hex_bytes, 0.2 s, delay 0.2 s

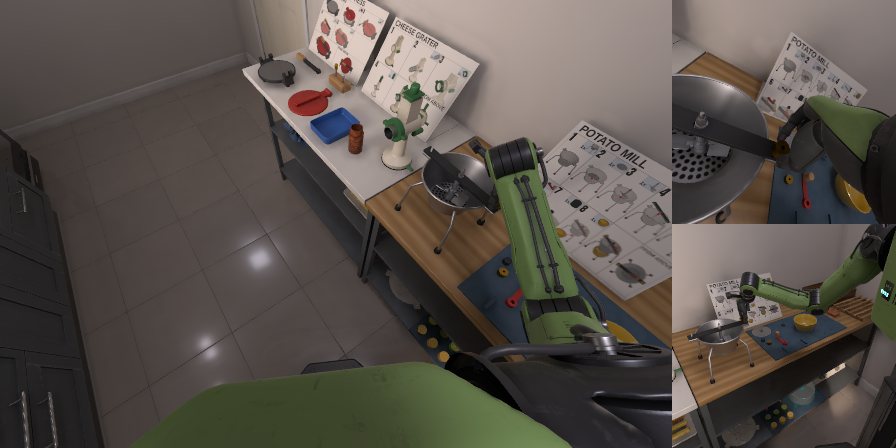R 406 561 413, 0 100 1, 93 0 36, 10, tips 8 27 124, 20 61 125, 7 44 70, -10 41 61. Base. Camera 1633, 0 85 52, 100 0 0

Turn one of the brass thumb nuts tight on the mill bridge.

800800800800800800DD67DB7578237EA8A3824800800800800800800800800800
